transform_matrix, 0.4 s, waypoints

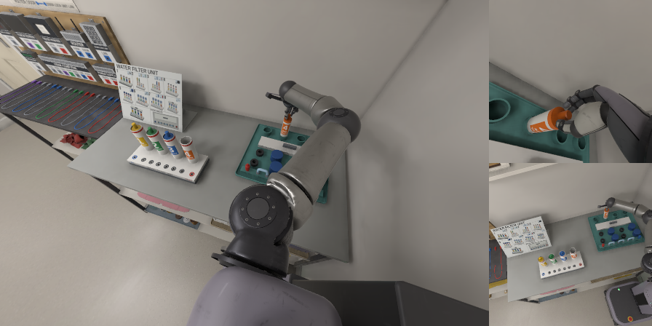R 78 -759 157, 0 0 -100, -36 -93 0, 20, tips 13 23 104, 20 56 105, 6 56 105, -8 34 55. Base. Head -71 54. Camera 72 -72 672, 19 -55 -82, -95 -32 0
matrix: 0.933 -0.360 0.004 0.078 -0.360 -0.933 0.003 -0.759 0.002 -0.004 -1.000 0.157; gripper: 0.020; thumb: 0.013 0.023 0.104; index: 0.020 0.056 0.105; middle: 0.006 0.056 0.105; ring: -0.008 0.034 0.055
base: 0.000 0.000 0.000
head: -1.244 0.951

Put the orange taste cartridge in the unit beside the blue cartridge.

matrix: 0.933 -0.360 0.003 0.078 -0.360 -0.933 0.003 -0.759 0.002 -0.004 -1.000 0.157; gripper: 0.009; thumb: 0.013 0.029 0.104; index: 0.020 0.051 0.105; middle: 0.006 0.048 0.105
head: -1.241 0.951
